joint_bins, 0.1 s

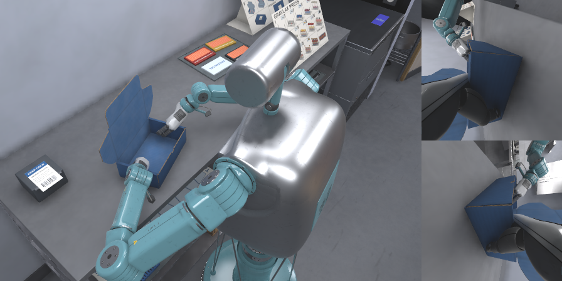R joints 38 35 -44 106 57 -51 -64, 519 -92 26, 62 8 -78, -9 100 3, 5, tips 12 48 124, 21 67 124, 4 69 125. L joints 50 55 -69 122 29 -41 -15, 482 157 28, 63 12 -77, -21 98 -1, 9, tips 13 -33 124, 21 -58 124, 4 -57 124. Torso joints 328. Base. Camera -160 666 1040, 35 -58 -73, -85 -53 2

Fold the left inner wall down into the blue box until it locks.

128 128 128 128 128 128 128 2 128 128 128 128 128 128 128 128 128 127 127 128 126 127 130 128 0 128 130 129 128 126 128 128 128 128 128 128 128 128
